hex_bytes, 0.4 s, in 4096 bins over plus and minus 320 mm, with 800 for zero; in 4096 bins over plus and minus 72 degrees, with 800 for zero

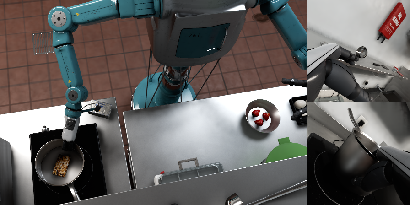R -209 1323 319, -9 95 -31, -23 -33 -92, 0, tips 15 45 123, 20 61 123, 3 56 125. L 485 845 358, -98 16 -8, -6 14 99, 96, tips 15 12 123, 21 -106 124, 4 -106 125. Camera 1461, 9 93 36, 100 -9 0

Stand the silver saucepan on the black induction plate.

8007D28817F980A806FFF800800800800800800800800800800800800800800800000800800800800800800800800800
